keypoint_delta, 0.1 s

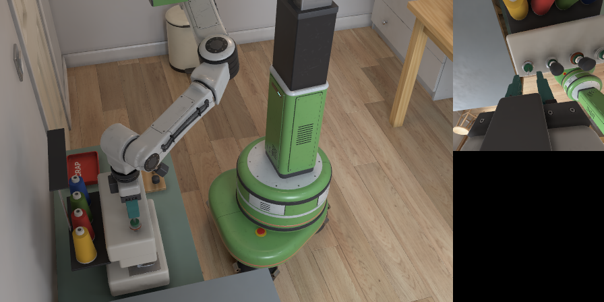R -238 1092 946, 0 100 0, -25 0 97, 34. Base. Camera 2128, 0 69 73, 100 0 0

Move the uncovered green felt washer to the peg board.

R500506501499500498499500498
